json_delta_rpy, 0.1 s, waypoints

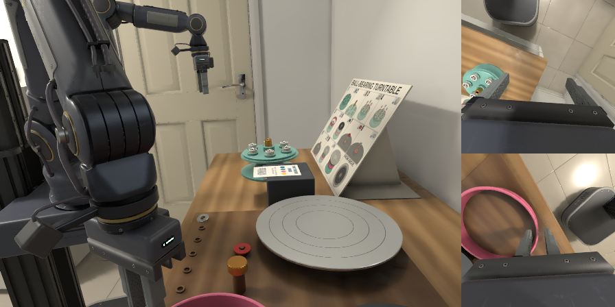R 218 -535 62, 0 0 -100, -72 70 0, 24. L 402 262 267, 0 0 -100, 0 100 0, 110. Base. Camera 282 -843 329, 17 95 -28, 98 -20 -8

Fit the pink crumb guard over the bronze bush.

{"right": {"position": {"x": 1.2, "y": 0.2, "z": -18.2}}, "left": {"position": {"x": -0.2, "y": 0.8, "z": -0.1}, "rotation": {"roll": 0.0, "pitch": -0.1, "yaw": 0.0}}, "base": {"forward": -0.1, "left": 0.0, "turn_left": 0.0}}
